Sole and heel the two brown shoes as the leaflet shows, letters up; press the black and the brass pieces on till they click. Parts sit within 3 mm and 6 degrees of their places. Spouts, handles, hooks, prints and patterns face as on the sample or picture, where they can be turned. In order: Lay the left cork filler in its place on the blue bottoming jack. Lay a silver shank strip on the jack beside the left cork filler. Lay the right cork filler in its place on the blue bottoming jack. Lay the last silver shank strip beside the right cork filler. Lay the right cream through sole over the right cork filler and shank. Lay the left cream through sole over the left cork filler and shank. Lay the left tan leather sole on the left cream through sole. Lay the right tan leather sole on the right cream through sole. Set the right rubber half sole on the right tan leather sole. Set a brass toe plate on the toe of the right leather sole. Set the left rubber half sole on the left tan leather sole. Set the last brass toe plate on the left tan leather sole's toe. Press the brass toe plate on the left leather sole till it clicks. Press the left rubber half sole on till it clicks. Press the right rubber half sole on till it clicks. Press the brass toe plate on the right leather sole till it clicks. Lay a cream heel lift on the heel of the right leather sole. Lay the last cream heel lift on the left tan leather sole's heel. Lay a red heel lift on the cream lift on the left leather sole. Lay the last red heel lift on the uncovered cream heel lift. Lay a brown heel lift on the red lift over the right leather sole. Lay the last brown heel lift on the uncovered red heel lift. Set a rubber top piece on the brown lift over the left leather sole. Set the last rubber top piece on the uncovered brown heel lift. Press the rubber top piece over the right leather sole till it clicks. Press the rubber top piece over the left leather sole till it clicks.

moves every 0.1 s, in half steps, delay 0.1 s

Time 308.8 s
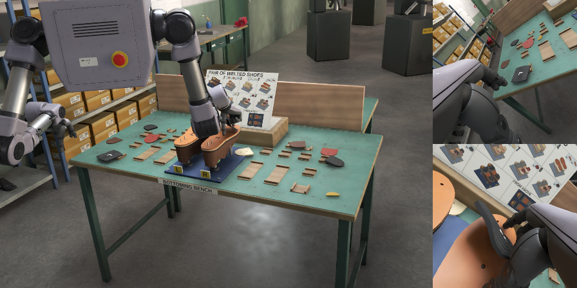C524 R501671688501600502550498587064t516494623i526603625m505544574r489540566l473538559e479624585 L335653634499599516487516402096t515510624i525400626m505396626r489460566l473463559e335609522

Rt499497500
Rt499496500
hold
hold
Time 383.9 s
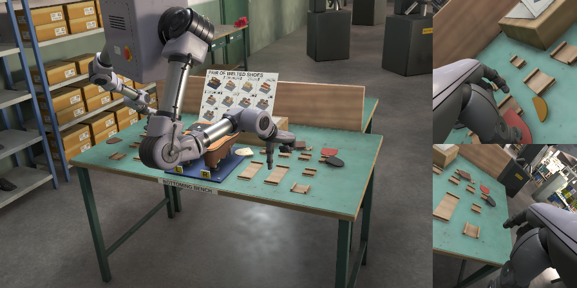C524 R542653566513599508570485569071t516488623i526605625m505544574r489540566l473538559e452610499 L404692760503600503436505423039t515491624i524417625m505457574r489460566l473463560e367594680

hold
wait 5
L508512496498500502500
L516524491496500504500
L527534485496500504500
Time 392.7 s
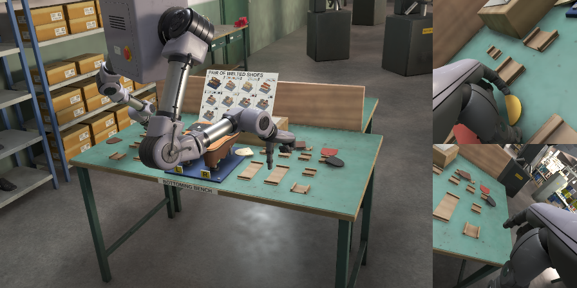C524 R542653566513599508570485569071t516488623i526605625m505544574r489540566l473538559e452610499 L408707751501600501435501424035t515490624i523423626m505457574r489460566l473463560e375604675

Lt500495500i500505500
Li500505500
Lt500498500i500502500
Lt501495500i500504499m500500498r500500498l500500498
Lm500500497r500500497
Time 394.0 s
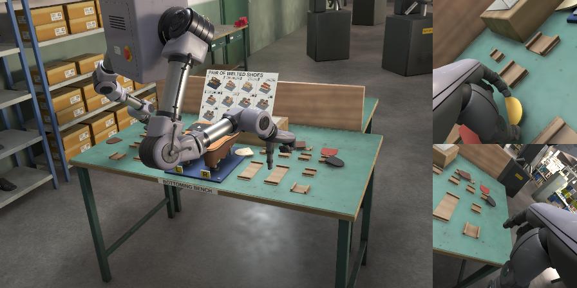C524 R542653566513599508570485569071t516488623i526605625m505544574r489540566l473538559e452610499 L407702751501600501435501424031t514488625i523428626m505457568r488459561l473462555e370602674

L500474500
L500476500
L500480500
hold
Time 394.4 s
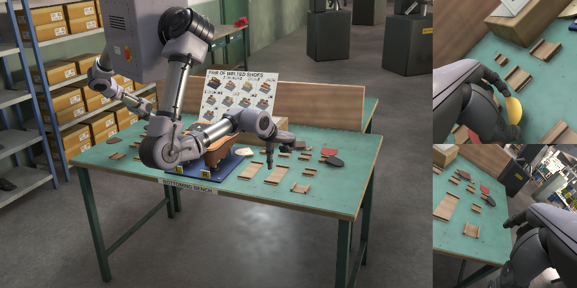C524 R542653566513599508570485569071t516488623i526605625m505544574r489540566l473538559e452610499 L407697751501600501435501424031t514488625i523428626m505457568r488459561l473462555e367599674

hold
L500500498
hold
L500500500
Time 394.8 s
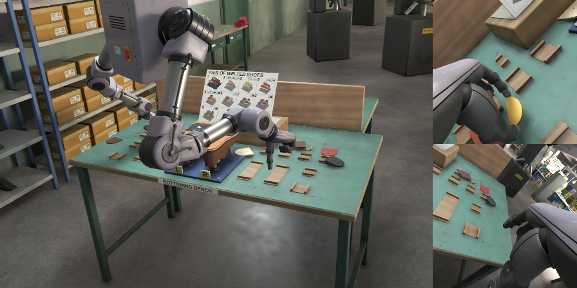C524 R542653566513599508570485569071t516488623i526605625m505544574r489540566l473538559e452610499 L407697750501600501435501424031t514488625i523428626m505457568r488459561l473462555e365598674

hold
L500490500
L500474500
L510462498500494500500
L530458495498482500500t502494499r500500499
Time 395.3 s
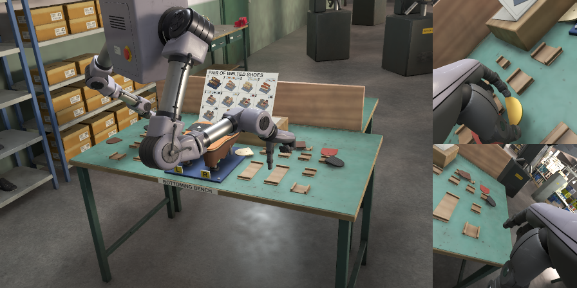C524 R542653566513599509570485569071t516488623i526605625m505544574r489540566l473538559e452610499 L408693751501600501435501424031t514488625i523428626m505457568r488459561l473462555e362595674

L552460490498470498500
L575460487500456498500
L589460484500444500500
L601458484500440498500
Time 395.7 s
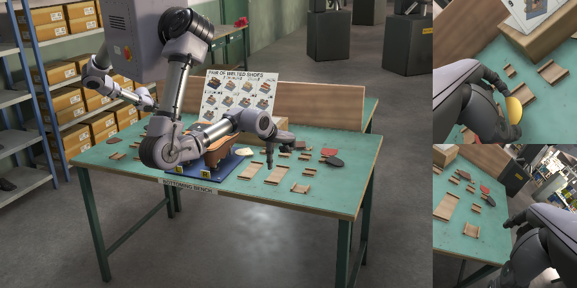C524 R542653566513599508570485569071t516488623i526605625m505544574r489540566l473538559e452610499 L417685749501600500452500412031t515488624i523427626m505457568r488459560l473462555e362597671

L599458486500440498500
L597458484500440500500
L599460484500440500500
L599462484500440500500
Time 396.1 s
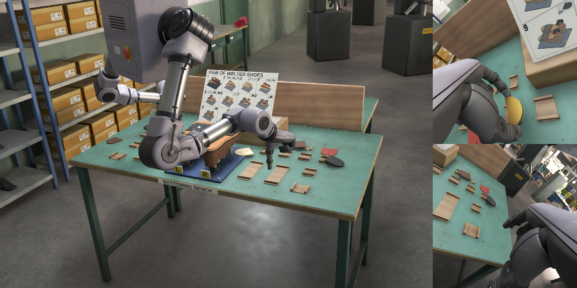C524 R542653566513599508571485569071t516488623i526605625m505544574r489540566l473538559e452610499 L441675745502600501501501400031t515488624i523427626m505457568r488459560l473462555e385615663

L599464484498440500500
L599466482498442500500
L599466482498442500500
L597470482498442500500
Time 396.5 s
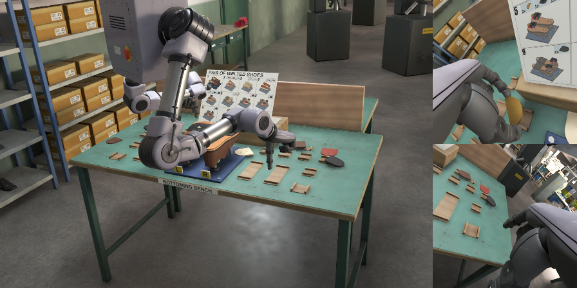C524 R542653566513599508571485569071t516488623i526605625m505544574r489540566l473538559e452610499 L460668742502600501539500408031t515488624i523427626m505457568r488459560l473462555e410622660

L595472484500444500500
L585474486500450502500
L571478489500458500500
L552484492500468500500
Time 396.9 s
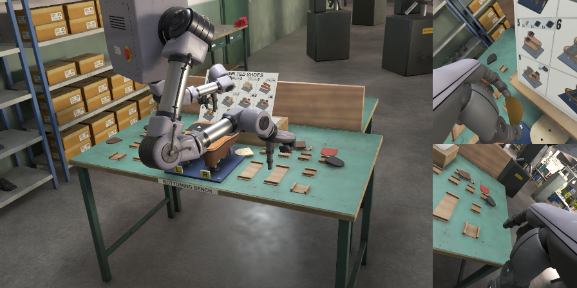C524 R542653566513599508571485569071t516488623i526605625m505544574r489540566l473538559e452610499 L481661738502600502576500434031t515488624i523427626m505457568r488459560l473462555e445616662

L534490493498478500500t500495500
L518496495
L504500500500498500500
hold
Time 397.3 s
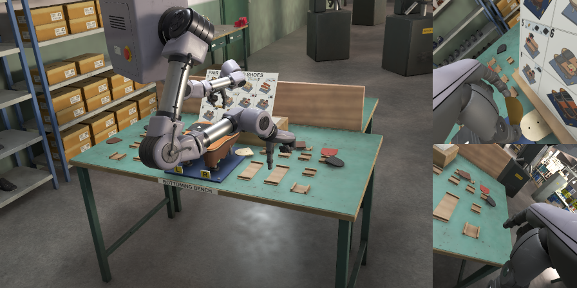C524 R542653566513599508570485569071t516488623i526605625m505544574r489540566l473538559e452610499 L488659737502600502584500445031t515488624i523428626m505457568r488459560l473462555e451612663

hold
hold
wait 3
B500499501
B499492509
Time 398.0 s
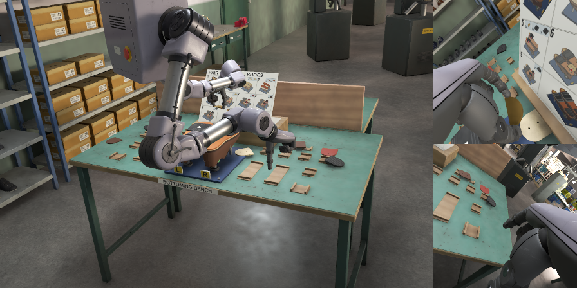C524 R542653566513599508570485569071t516488623i526605625m505544574r489540566l473538559e452610499 L488659737502600502584500445031t515488624i523428626m505457568r488459560l473462555e451612663

B498477523
B497462538
B497450549
B497445554
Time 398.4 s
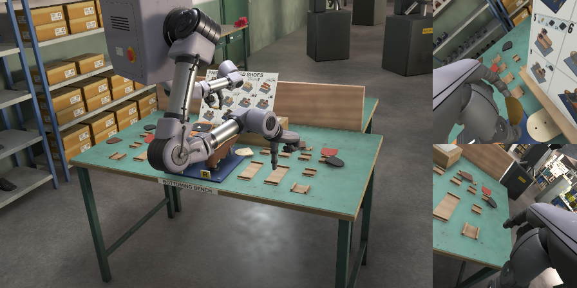C524 R547653565513599509566485573071t516488623i526605625m505544574r489540566l473538559e461610493 L482659733502600502587500450031t515488624i523428626m505457568r488459560l473462555e450612657

B498449551
B498457544
L498498504 B498470531
B499486514
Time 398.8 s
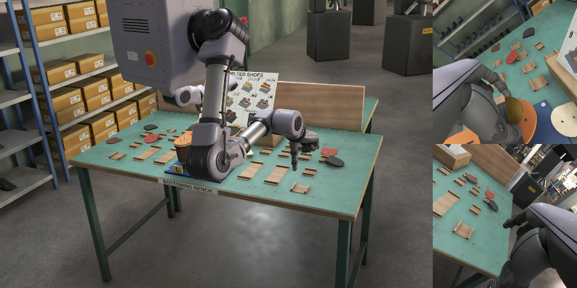C524 R561653563511599511554485583071t516488623i526605625m505544574r489540566l473538559e487610479 L471659719501600502593500464031t515488624i523428626m505457568r488459560l473462555e451612639

hold
hold
hold
hold
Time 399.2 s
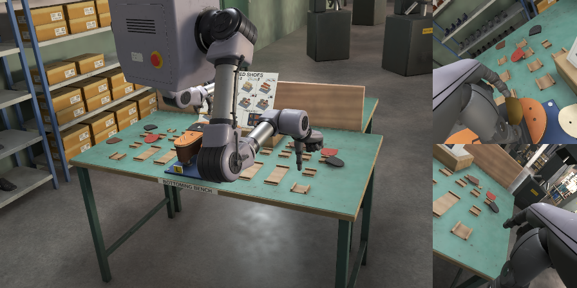C524 R563653563510599511552485584071t516488623i526605625m505544574r489540566l473538559e492610477 L469659717501600503594500467031t515488624i523428626m505457568r488459560l473462555e451612636

hold
hold
L498516498
L496534498500498500500
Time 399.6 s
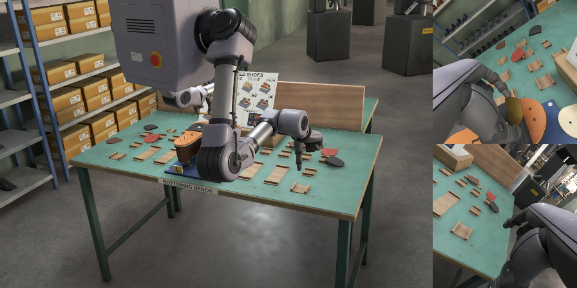C524 R563653563511599511552485584071t516488623i526605625m505544574r489540566l473538559e491610477 L469659717501600503594500467031t515488624i523428626m505457568r488459560l473462555e451612636

L496542498
L498536500
L500522500
hold
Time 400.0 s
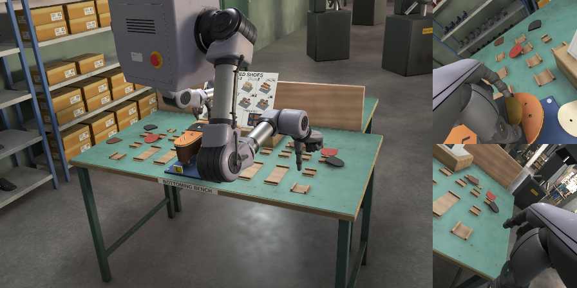C524 R563653563511599511552485584071t516488623i526605625m505544574r489540566l473538559e491610477 L469668716501600503595500467031t515488624i523428626m505457568r488459560l473462555e451612636

L500500500
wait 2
L500502502
L502506506
L504508510500500502500
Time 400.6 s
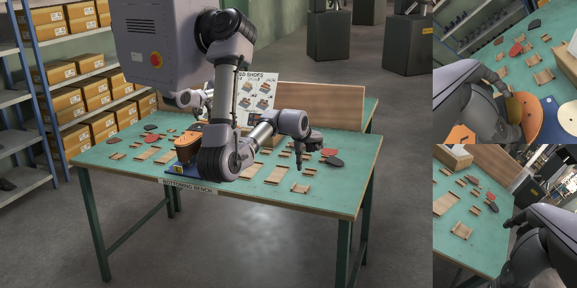C524 R563653563511599511552485584071t516488623i526605625m505544574r489540566l473538559e491610477 L469668716501600503595500467031t515488624i523428626m505457568r488459560l473462555e451612636

L503510512
L503512512
L503512512
L504510508
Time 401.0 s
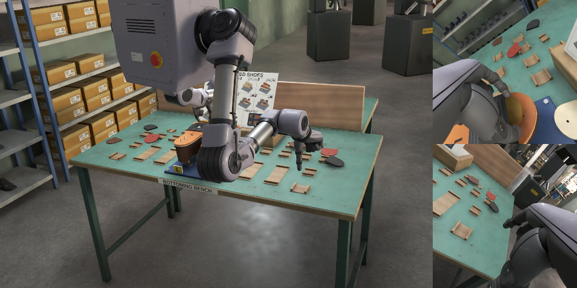C524 R563653563511599511552485584071t516488623i526605625m505544574r489540566l473538559e491610477 L469670719500600502595501467031t515488624i523428626m505457568r488459560l473462555e454610639

L502506504i500505499
L500506500t500497500i500502500
Lt500501500i500499500
hold
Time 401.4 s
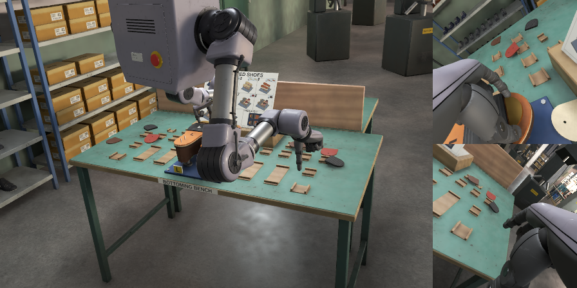C524 R563653563511599511552485584071t516488623i526605625m505544574r489540566l473538559e491610477 L470672720500600503595501467031t515488624i523428626m505457568r488459560l473462555e454609640

Li500499500
Lt500501500i500498500
Lt500502500
Li500498500
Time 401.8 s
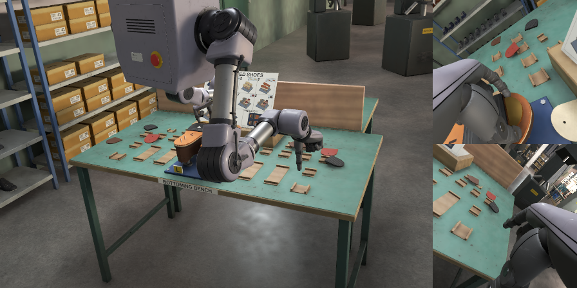C524 R563653563511599511552485584071t516488623i526605625m505544574r489540566l473538559e491610477 L470672720500600503595501467032t514489624i523427626m505457568r488459560l473462555e454609640

L500500498
Lt501505500i501495500
L500500500t501505500i501491500m500500503r500501503l500500502
L500494500t501502500m500500504r500501504l500501503
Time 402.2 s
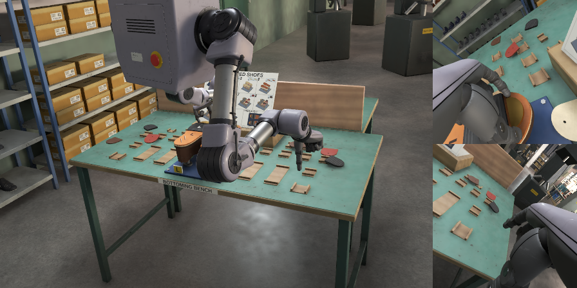C524 R563653563511599511552485584071t516488623i526605625m505544574r489540566l473538559e491610477 L470672720500600503595501467036t515491624i523424626m505457568r488459560l473462555e454609640

L500486500t500499500m500500505r500501505l500501504
L496478494t500497500
L495472488t500497500m500500502r500500502
L493468480
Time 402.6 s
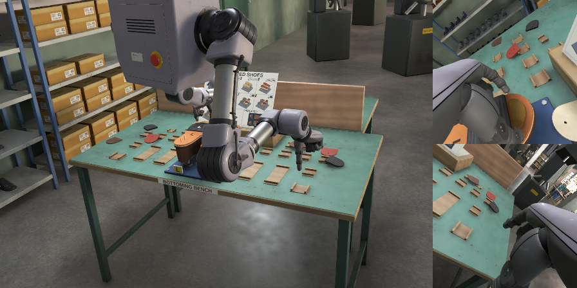C524 R563653563511599511552485584071t516488623i526605625m505544574r489540566l473538559e491610477 L469668719500600503595501467041t515492624i524417626m505457573r489460565l473463559e452611638

L491466474r500500501
L491468474
L493476478
L497484486
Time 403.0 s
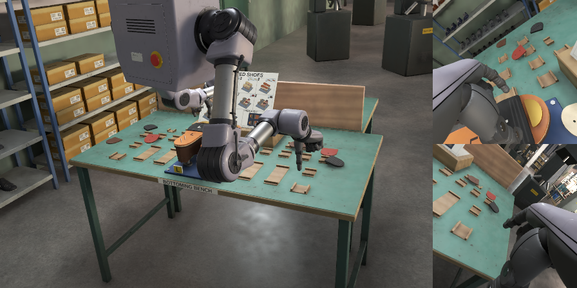C524 R563653563511599511552485584071t516488623i526605625m505544574r489540566l473538559e492610477 L468662714500600503594501467039t515491624i524417626m505457574r489460566l473463559e450614634

hold
hold
hold
hold
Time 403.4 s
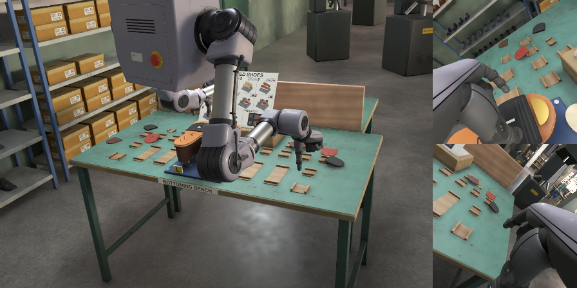C524 R563653563511599511552485584071t516488623i526605625m505544574r489540566l473538559e491610477 L467660712500600503595501467039t515491624i524417626m505457574r489460566l473463559e449615633

hold
L502500502
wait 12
Lt504497501i500497500m500500502
Lt530481499i502484498m500497518r500501507l500500502
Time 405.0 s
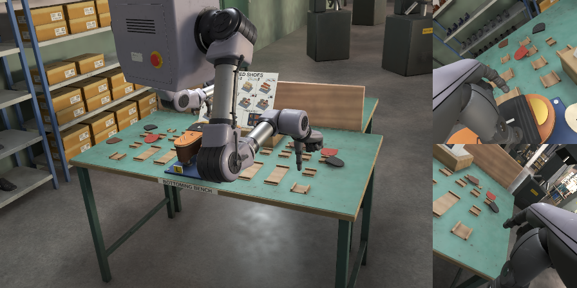C524 R563653563511599511552485584071t516488623i526605625m505544574r489540566l473538559e491610477 L468660713500600503595501467039t515491624i524417626m505457574r489460566l473463559e449615633

Lt551458486i504463490m500472545r500492533l500500515
Lt549436468i505453479m500421544r497450553l496476541
Lt519428455i505458474m500401515r492406532l486432536
L500500500500502502500t488442462i503477482m500417483r491404498l483417508
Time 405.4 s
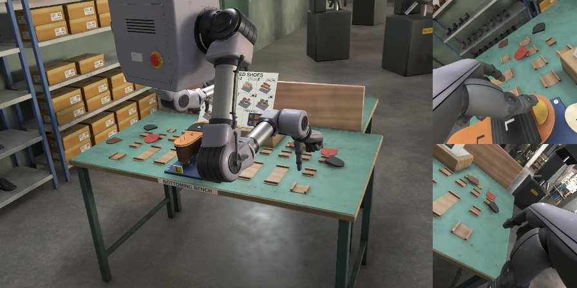C524 R563653563511599511552485584071t516488623i526605625m505544574r489540566l473538559e491610477 L468660713500600503595501467033t566454613i527382617m505430620r489452601l473462578e449615633

Lt481468479i501489489r494440477l487438485
L500500500500500500500t487489494i500500501m500488489
Lt497506505i497522519m500521514r500502501l499496496
L500500500t495521512i494555531m500572519r505549521l504516512
